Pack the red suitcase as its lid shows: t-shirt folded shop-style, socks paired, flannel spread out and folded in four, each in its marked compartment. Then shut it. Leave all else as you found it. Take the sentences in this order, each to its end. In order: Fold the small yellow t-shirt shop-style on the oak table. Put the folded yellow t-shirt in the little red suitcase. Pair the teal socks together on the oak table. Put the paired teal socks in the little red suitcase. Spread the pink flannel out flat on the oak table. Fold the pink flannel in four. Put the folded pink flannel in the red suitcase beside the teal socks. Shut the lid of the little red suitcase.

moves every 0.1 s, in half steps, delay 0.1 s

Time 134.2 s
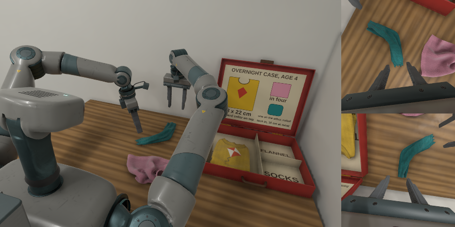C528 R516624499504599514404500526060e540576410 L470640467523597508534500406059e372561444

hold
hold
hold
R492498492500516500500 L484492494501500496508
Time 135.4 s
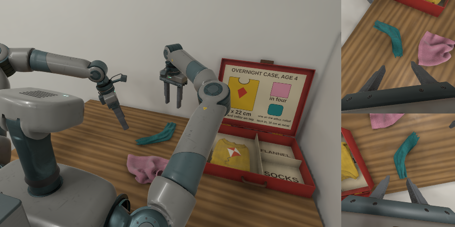C528 R510620492506599513422497563060e540571407 L453631462534593513535500406091e348559437

R467498473501544504497 L419470471504498491508
R466498471501546504500 L418472469504498491500
R464498472503546503500 L420472468503498489508
R464500470503544503500 L422472466503498489500e405534449
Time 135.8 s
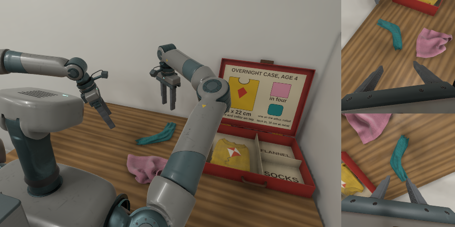C528 R504620488508599512445495584057e539567406 L437626457540590516537500407115e325564428

R464500470501544504500 L423472465504498491508e411536448
R462504470501544504500 L427474464504498491500e417538446
R459506469501544504500 L432476465504498491504
R457510469501544504500 L438480466
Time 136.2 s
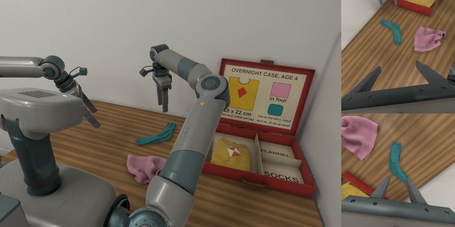C528 R498620483509599511467493594057e538565405 L425622452545587519538500407123e313569420

R457514467501544504500 L442480467501500494500
R459518467501544504500 L451484469
R459522467503544503500e484488500 L459484475
R457524469503544503500e482488500 L473490482
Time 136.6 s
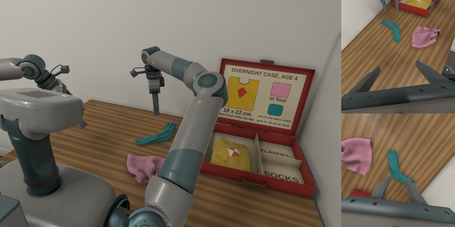C528 R490623478510599509493492599057e536563405 L415619447549585520538500408127e301577412

R460526471503544503497e482490500
R465528474501546506500e483494504
R467528475501546506500
R472528478501544504500
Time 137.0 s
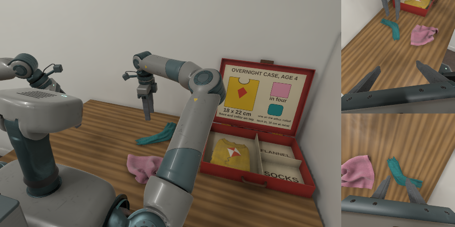C528 R482628473510599508524490597054e532560404 L411618445549585520538499408127e298579410

R474528480501544504500
R477528483501544504500
R482530486503544503500
R485532487503544503500
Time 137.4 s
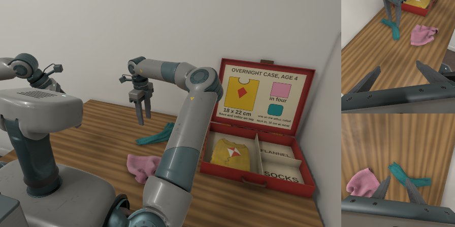C528 R478633470510599506546490588054e530560405 L411618445549585520538499408127e298579410

R485534487503544503500
R485536489501544504500
R487538489501544504500
R489540490501544504500
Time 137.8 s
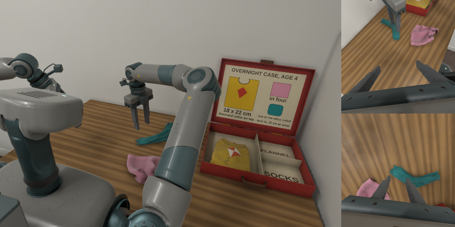C528 R474640468509599504571491570054e528560406 L411618445549585520538499408127e298579410

R492538492503544503500
R492538492503544503500e489504507
R494536493503544503500e487502505
R494534493501538504500
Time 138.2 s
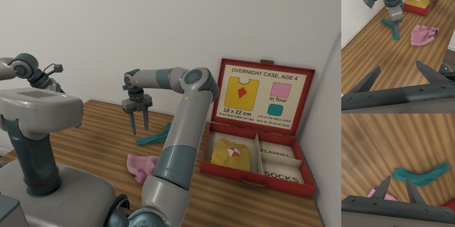C528 R473646467508600503585491551054e527561407 L411618445549585520538499408127e298579410

R497532495501532504500
R497530497
R499528496
hold
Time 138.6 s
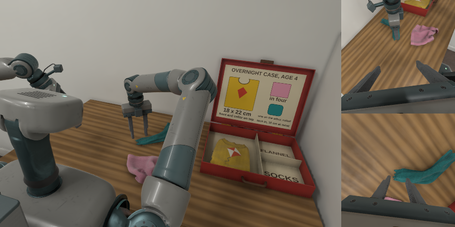C528 R472652467507600502594493533054e526562408 L411618445549585520538499408127e298579410

R501508498
hold
hold
hold
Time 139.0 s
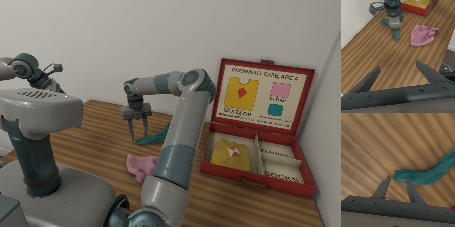C528 R472655467507600502594493532054e526563408 L411618445549585520538499408127e298579410

hold
hold
L503498497
R502498500
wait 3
R503508497
